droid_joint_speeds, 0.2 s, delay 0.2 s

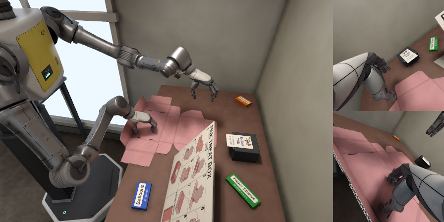R joints 22 25 -68 113 -5 -82 70, 484 -25 798, 1 0 -100, 99 14 1, 69, tips 12 8 134, 26 95 135, 6 93 135, -11 94 131. L joints 56 12 -43 75 22 -71 40, 786 -30 995, 10 -3 -99, -95 29 -11, 69, tips 12 -8 134, 25 -94 136, 6 -94 135, -11 -95 131. Torso joints 796. Base. Camera 553 -761 1551, 5 76 -65, 100 -8 -1

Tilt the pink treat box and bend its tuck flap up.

[-0.10, -0.04, -0.22, -0.09, -0.74, 0.02, 0.14, 0.32, 0.000, 0.000, 0.000, -0.005, -0.004, 0.000, 0.001, 0.005, 0.003, 0.000, 0.000, 0.000, 0.07, -0.08, -0.03, -0.30, 0.01, 0.19, -0.04, 0.33, 0.000, 0.000, 0.000, 0.000, 0.000, 0.000, 0.000, 0.000, 0.000, 0.000, 0.000, 0.000, 0.000, 0.000, 0.000, 0.00]
